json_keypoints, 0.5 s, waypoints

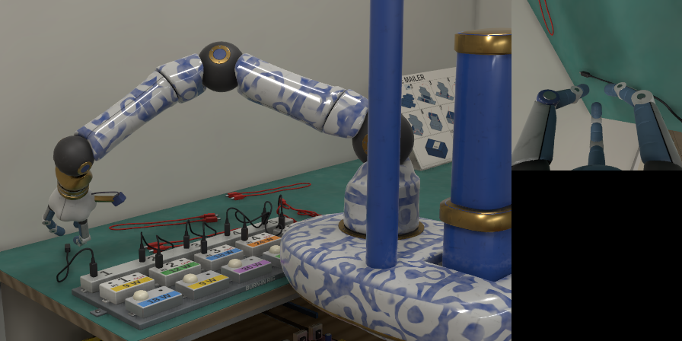R 590 350 78, 58 -27 -77, -29 81 -50, 27, tips 0 -22 146, 19 11 147, -19 10 146. Base. Camera -845 1162 599, 71 -66 -24, -68 -73 -2
{"arm": {"points": [520.4, 382.2, 170.0, 597.2, 330.9, 89.8, 583.2, 369.4, 65.8], "thumb": [0.0, -21.7, 146.2], "index": [18.8, 10.9, 146.6], "middle": [-19.0, 10.5, 146.5]}, "base": [0.0, 0.0, 0.000]}

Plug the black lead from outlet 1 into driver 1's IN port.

{"arm": {"points": [592.8, 363.0, 128.3, 677.6, 314.5, 54.8, 647.4, 332.4, 23.2], "index": [18.8, 11.0, 146.7], "middle": [-18.8, 10.0, 146.9]}, "base": [-0.1, -0.2, 0.000]}
